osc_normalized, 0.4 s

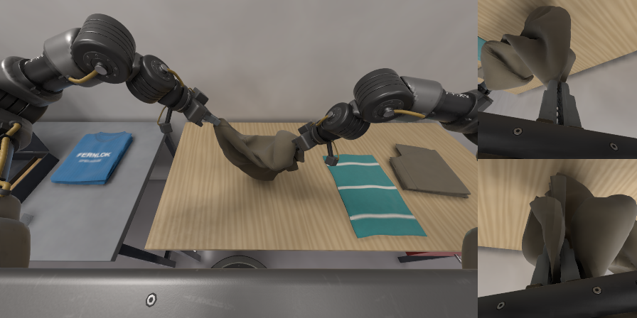R 518 -196 1070, 41 29 -87, -58 82 0, 9. L 536 77 1172, 34 -53 -78, 85 53 1, 4. Base. Head 0 52. Camera 126 0 1498, 62 0 -79, 0 -100 0

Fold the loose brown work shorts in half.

[-0.022, 0.111, -0.158, 0.000, 0.000, 0.000, 0.91, 0.012, -0.173, 0.332, -0.163, -0.106, 0.037, 0.96, 0.000, 0.000, 0.000, 0.000, 0.000]
